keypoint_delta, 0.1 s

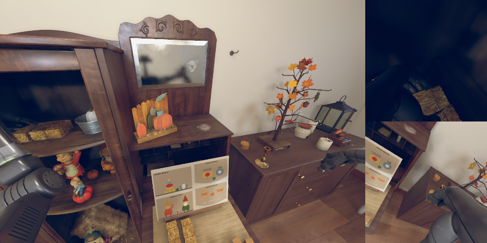R 418 281 202, 0 100 0, -7 0 100, 96, tips 15 -12 123, 21 106 124, 4 106 125, -13 107 122, -28 104 102. L -667 243 457, 12 67 73, 98 -21 4, 60, tips 15 -9 125, 21 -84 126, 4 -84 126, -13 -84 122, -27 -86 109. Base. Camera 768, 0 45 89, 100 0 0

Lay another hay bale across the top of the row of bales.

R499500499 L494491487500499501500500501t500500500r500500500 B500500500
